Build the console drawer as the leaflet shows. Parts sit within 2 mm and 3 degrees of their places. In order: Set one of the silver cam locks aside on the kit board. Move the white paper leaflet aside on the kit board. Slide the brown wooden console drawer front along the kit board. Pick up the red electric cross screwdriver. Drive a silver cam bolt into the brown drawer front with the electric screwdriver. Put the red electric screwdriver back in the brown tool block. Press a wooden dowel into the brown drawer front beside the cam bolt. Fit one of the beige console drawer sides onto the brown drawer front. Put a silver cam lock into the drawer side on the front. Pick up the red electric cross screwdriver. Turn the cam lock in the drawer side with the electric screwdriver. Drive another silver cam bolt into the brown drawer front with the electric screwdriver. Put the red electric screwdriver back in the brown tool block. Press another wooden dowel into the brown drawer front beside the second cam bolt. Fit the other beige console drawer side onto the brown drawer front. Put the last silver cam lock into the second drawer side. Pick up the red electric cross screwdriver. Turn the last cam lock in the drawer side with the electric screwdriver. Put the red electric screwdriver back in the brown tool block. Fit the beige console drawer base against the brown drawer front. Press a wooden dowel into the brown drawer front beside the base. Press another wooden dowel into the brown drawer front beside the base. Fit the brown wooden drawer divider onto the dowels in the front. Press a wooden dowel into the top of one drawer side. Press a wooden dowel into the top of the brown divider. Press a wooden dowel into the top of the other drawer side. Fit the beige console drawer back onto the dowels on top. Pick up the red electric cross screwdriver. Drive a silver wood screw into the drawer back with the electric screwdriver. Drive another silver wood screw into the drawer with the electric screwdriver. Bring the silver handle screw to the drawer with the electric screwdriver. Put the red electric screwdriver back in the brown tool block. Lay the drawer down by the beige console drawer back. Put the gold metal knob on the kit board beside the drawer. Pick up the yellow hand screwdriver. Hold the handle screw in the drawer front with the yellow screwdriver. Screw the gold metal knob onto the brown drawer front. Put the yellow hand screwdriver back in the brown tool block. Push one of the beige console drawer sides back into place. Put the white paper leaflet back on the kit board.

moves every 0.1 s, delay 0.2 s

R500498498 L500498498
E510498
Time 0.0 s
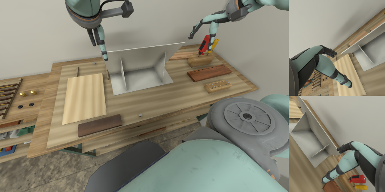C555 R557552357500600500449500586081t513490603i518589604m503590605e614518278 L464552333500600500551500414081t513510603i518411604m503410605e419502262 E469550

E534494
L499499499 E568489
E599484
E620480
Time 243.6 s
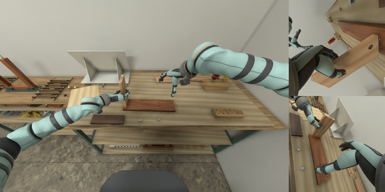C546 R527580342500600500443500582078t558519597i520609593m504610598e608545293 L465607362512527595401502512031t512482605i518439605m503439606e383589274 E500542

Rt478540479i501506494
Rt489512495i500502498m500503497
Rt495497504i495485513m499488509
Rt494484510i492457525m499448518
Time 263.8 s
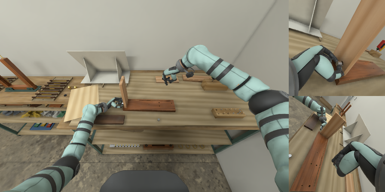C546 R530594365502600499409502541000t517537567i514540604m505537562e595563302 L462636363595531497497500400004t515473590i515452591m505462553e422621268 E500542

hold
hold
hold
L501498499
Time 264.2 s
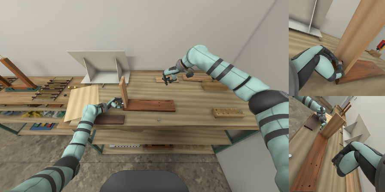C546 R530594365502600499409502541000t517537567i514540604m505537562e595563302 L462637363595531497497500400004t515473590i515452591m505462553e422621268 E500542

hold
L502498499
L502498499
L502498499
L502499499
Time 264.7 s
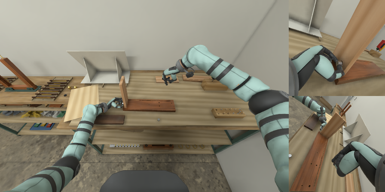C546 R530594365502600499409502541000t517537567i514540604m505537562e595563302 L463637363595531497497500400004t515473590i515452591m505462553e422621268 E500542

L502499499
hold
L501498499
hold
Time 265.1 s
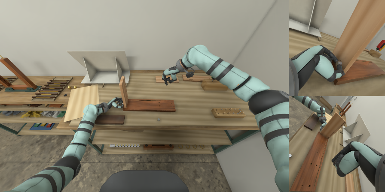C546 R530594365502600499409502541000t517537567i514540604m505537562e595563302 L464637363595531497497500400004t516473590i515452591m505462553e422621268 E500542

hold
hold
L501499498
L502499498
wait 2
L501499499
hold
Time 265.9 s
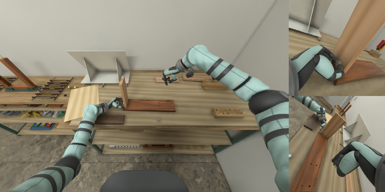C546 R530594365502600499409502541000t517537567i514540604m505537562e596563302 L464637363595531497497500400004t516473590i515452591m505462553e423621268 E500542

hold
Lt500497499i501503499
Lt500501500i500501500
Li500499500
Lt500502500i500498500
Lt500502500i500497500
L501498499t499503500i499497500
Lt500504500i499496500
Lt500504500
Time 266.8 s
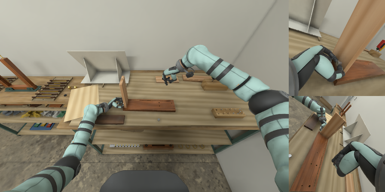C546 R530594365502600499409502541000t517537567i514540604m505537562e595563302 L464637363595531497497500400007t516476590i516450591m505462553e423621268 E500542

Li499497500
Lt500500501i499497501
Lt499498500m500501510
Lt499499500i500500501
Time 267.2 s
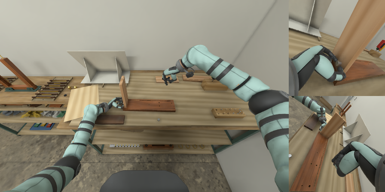C546 R530594365502600499409502541000t517537567i514540604m505537562e595563302 L464637363595531497497500400013t516480590i515446591m505462553e423621268 E500542

Lt499497499i500503499m500501506
Lt500498500i500499500m500500503
L500499499i500498501
L497498499
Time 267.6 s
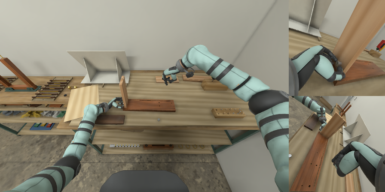C546 R530594365502600499409502541000t517537567i514540604m505537562e595563302 L464637363595531497497500400010t515477590i515447591m505464561e423621268 E500542

L493498499
L493498496
L496498492
L498498490
